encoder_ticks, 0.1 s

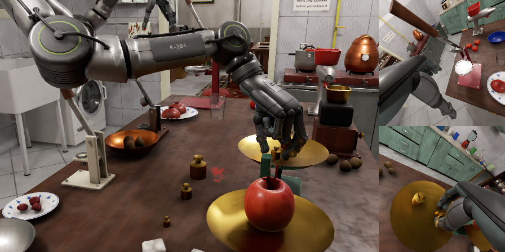R joints 20 41 73 9 -74 57, 642 -675 129, 0 0 -100, 50 -86 0, 31, tips 17 31 148, 28 80 150, 8 80 149, -12 48 77, -26 47 68. L joints 42 18 103 15 -105 14, 729 265 366, 0 0 -100, -100 0 0, 114, tips 18 13 147, 25 -124 148, 5 -124 149, -15 -125 145, -33 -123 122. Torso joints 932. Camera 191 -1195 403, 40 86 -32, 90 -43 -1
2273,2511,2880,2147,1201,2701,31,17,31,148,28,80,150,8,80,149,-12,48,77,-26,47,68,2521,2249,3215,2214,850,2212,114,18,13,147,25,-124,148,5,-124,149,-15,-125,145,-33,-123,122,932

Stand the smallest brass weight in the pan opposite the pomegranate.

2263,2530,2932,2163,1157,2709,31,17,31,148,28,79,150,8,80,149,-12,48,79,-25,47,69,2521,2249,3215,2215,850,2213,114,18,13,147,25,-124,148,5,-124,149,-15,-125,145,-33,-123,122,932
